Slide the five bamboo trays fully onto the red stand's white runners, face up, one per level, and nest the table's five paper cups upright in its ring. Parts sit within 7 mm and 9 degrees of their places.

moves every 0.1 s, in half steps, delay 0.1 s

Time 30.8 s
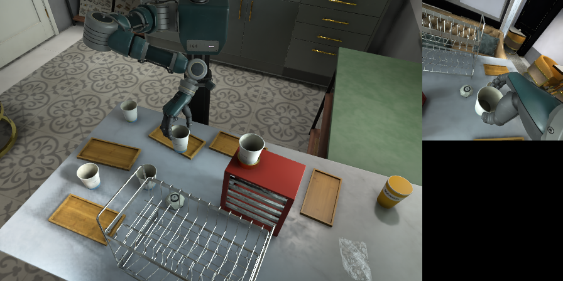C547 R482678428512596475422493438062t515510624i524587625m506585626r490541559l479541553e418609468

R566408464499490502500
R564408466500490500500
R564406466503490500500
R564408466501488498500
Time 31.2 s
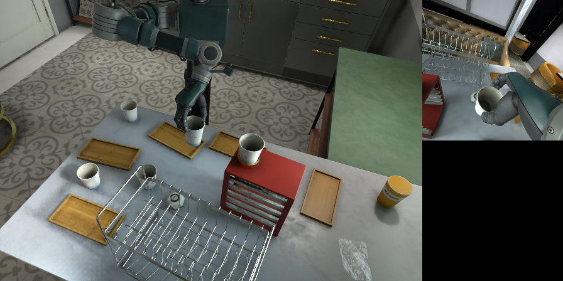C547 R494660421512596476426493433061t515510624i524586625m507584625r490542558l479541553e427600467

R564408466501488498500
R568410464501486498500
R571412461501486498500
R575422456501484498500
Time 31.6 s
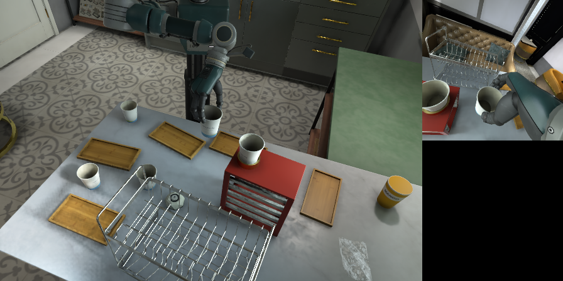C547 R507642413515597479432495427060t515510624i524586625m507584625r490542558l479541553e436593468

R579430455501484498500
R586440450500482500500
R588452447499480502500
R584474449499478502500e589526495
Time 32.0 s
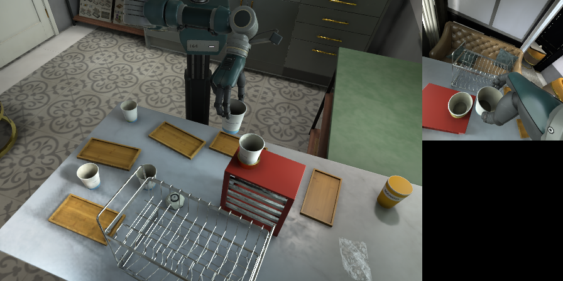C547 R523628403518597483441497419060t515510624i524586625m507584625r490542558l479541553e451590468

R572496457499478502500t500507500i500497500e573538492
R547518470499482502500
R524526484497486500500
R508522497497492500500
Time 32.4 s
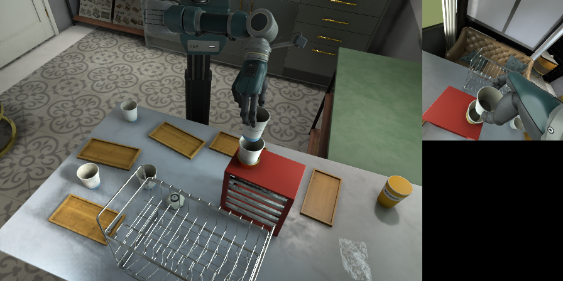C547 R536628395519597486453496412059t515511624i524586625m507584625r490542558l479541553e466595467

hold
hold
hold
hold
hold
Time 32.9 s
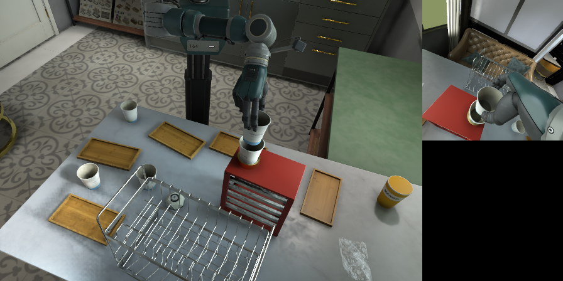C547 R537630395519597485455495411059t515511624i524586625m507584625r490542558l479541553e466597466

hold
R497500503
hold
R499500504
Rt499505500
hold
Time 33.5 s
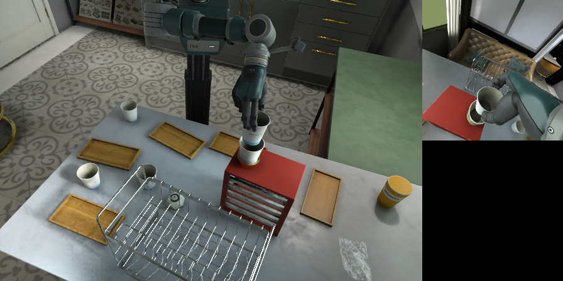C547 R536630395519597485455495411059t515511624i524586625m507584625r490542558l479541553e465597466

hold
R503508505498498499500
R506518508498498496500
R505528507
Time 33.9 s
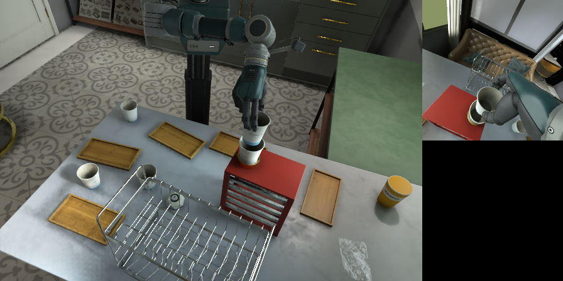C547 R537631395520597485456495410059t515511625i524586625m507584625r490542558l479541553e465597466

R502532504500500497500
R500542503
R502552504
R502562504e493546483
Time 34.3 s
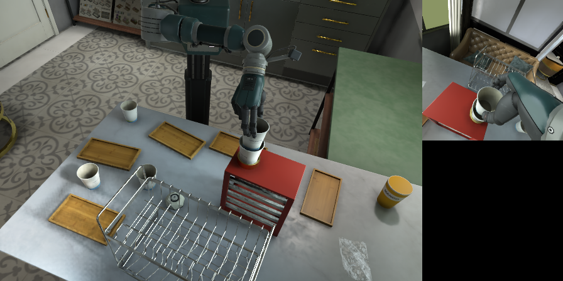C547 R537639396522596485456496410059t514511625i524586625m507584625r490542558l479541553e463600465

R502564504e493554483
R500554503e495544488
R500536503
R500516503
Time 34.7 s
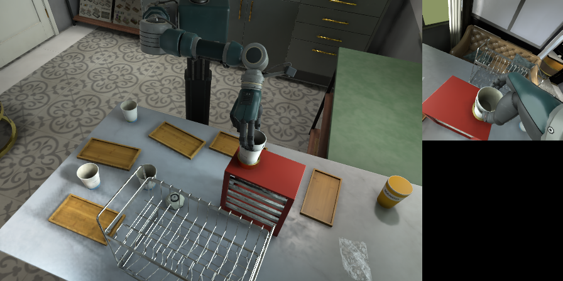C547 R537650396522596485456496410059t514511625i524586625m507584625r490542558l479541553e461608462

hold
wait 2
R500502503t501503500i500499500m500498500
Rt501500500i500501500m500500501
Rt500499500m500501500
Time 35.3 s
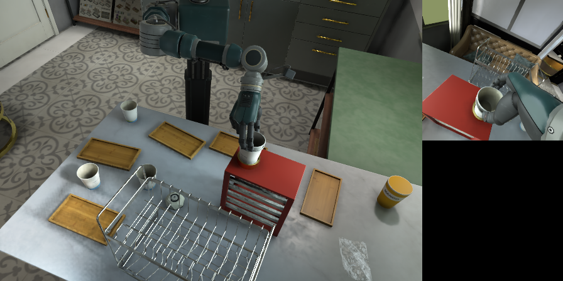C547 R537651396522596485456496410059t515511625i524586625m507584625r490542558l479541553e461609462

Rt499498500i500502500m500502500
Rt499498500i500502500m500503500
Rt500497500i500503500m500503500
Rt500490500i500508500m500509500r500500502l500500502
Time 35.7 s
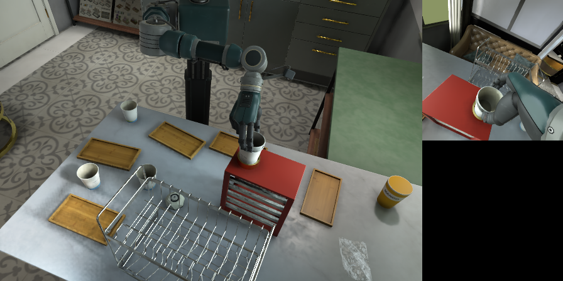C547 R537652396522596485456496410063t515509625i524588625m507586625r490542558l479541553e461609462

Rt500485500i500511500m499516500l500498503
Rt500486500m499516500r500497504l501498503
Ri500506500m499508500r500498504l500498503
Ri500503500r500499505
